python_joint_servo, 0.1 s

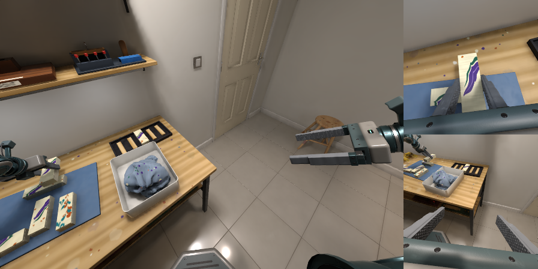R joints -1 57 44 139 -72 91 0, 393 -344 349, 47 63 -62, 74 -67 -12, 128. L joints 62 87 -82 99 -124 48 57, 562 694 105, 49 26 -84, 47 -88 0, 49. Torso joints 744. Base. Camera 135 -7 675, 73 -7 -68, -10 -100 0
right.servo_j([-0.025, 0.994, 0.768, 2.430, -1.250, 1.581, -0.008])
right.gripper.move(0.128)
left.servo_j([1.079, 1.522, -1.432, 1.734, -2.162, 0.829, 0.989])
left.gripper.move(0.049)
torso.move(0.744)
base.move(0.000, 0.000, 0.000)

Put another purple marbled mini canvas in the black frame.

right.servo_j([-0.028, 0.990, 0.769, 2.430, -1.252, 1.583, -0.011])
left.servo_j([1.164, 1.370, -1.462, 1.755, -2.265, 1.002, 1.168])
left.gripper.move(0.037)
torso.move(0.746)
